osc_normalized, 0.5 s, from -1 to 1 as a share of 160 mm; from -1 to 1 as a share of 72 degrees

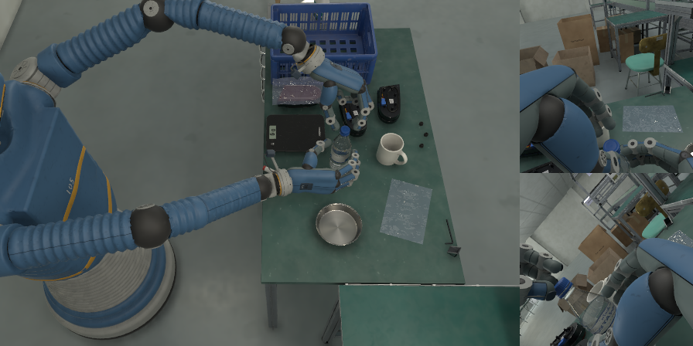R 1000 177 857, 52 83 -19, 85 -53 1, 73, tips 27 26 198, 37 124 200, 7 125 199, -22 126 194. L 1008 202 978, 11 -39 -91, -99 -6 -9, 40, tips 27 -44 197, 41 -109 200, 11 -109 199, -18 -65 106. Camera 797 -664 2124, -4 51 -86, 100 2 -4

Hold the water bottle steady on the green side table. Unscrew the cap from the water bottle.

[0.017, 0.036, 0.001, 0.000, 0.000, 0.000, 0.22, 0.000, 0.053, -0.003, 0.000, -0.057, 0.000, 0.001, -0.064, -0.001, 0.001, -0.053, 0.001, 0.001, -0.014, -0.083, 0.003, 0.002, -0.079, 0.57, 0.003, -0.060, -0.008, 0.000, 0.046, -0.010, -0.007, 0.027, -0.007, 0.000, 0.000, -0.016]
